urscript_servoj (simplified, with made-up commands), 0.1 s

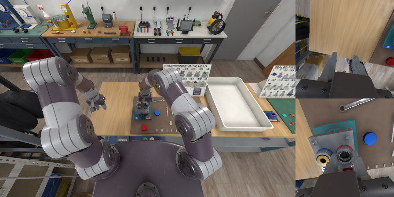R joints -27 39 29 75 0 37 28, 458 19 148, -1 0 -100, 0 -100 0, 36. L joints 22 15 31 103 1 29 -20, 388 320 215, 2 0 -100, 4 -100 0, 37. Torso joints 856. Base. Head 0 55. Camera 15 2 861, 57 0 -82, 0 -100 0
right: servoj([-0.4789, 0.6773, 0.5131, 1.3166, 0.0022, 0.6385, 0.4804])
right: rq_move(158)
left: servoj([0.3840, 0.2690, 0.5447, 1.8014, 0.0169, 0.5113, -0.3577])
left: rq_move(154)
set_torso([0.856])
set_base([0.000, 0.000, 0.0000])
set_head([0.0017, 0.9599])

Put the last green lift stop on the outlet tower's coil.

right: servoj([-0.4789, 0.6647, 0.5094, 1.3225, 0.0023, 0.6487, 0.4803])
set_base([0.000, 0.000, -0.0002])
set_head([0.0001, 0.9601])
